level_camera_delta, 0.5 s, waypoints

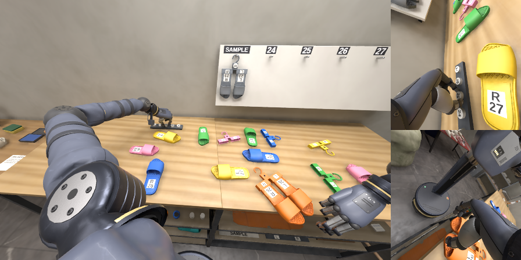R 413 467 128, -6 99 12, -88 0 -47, 59, tips 14 9 124, 23 83 126, 6 84 125, -10 40 66, -21 39 59. L -186 512 671, -13 94 31, -93 -1 -36, 8, tips 15 -28 124, 17 -59 127, 6 -44 66, -10 -40 58, -21 -40 53. Base. Head 44 40. Camera 542, 0 64 77, 100 0 0

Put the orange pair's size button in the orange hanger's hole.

R500500500500500500499t500500500i501500500m499500500r500500500l500500500 L542453463490531504492t501493499i500509497m500499499r499498500l500499499 B500500500
